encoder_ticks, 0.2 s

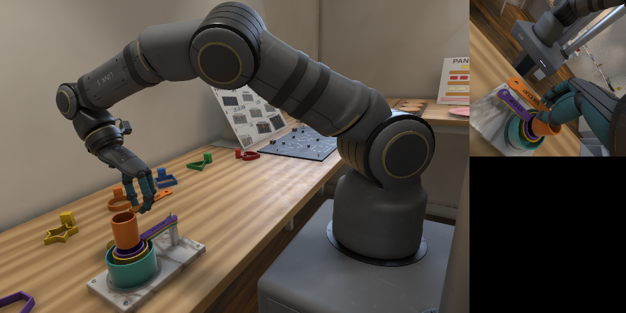R joints -43 49 -36 68 -146 -108 6, 423 182 1004, 0 4 -100, -100 -2 0, 13, tips 13 26 104, 20 51 106, 6 52 105. Torso joints 589. Base. Camera -19 465 1254, 57 -75 -33, -81 -58 -7
1557,2602,1636,2822,384,815,2114,13,13,26,104,20,51,106,6,52,105,589,0,0,2048

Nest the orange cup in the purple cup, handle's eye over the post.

1565,2618,1637,2813,397,809,2135,0,15,40,100,18,42,103,5,45,102,589,0,0,2048
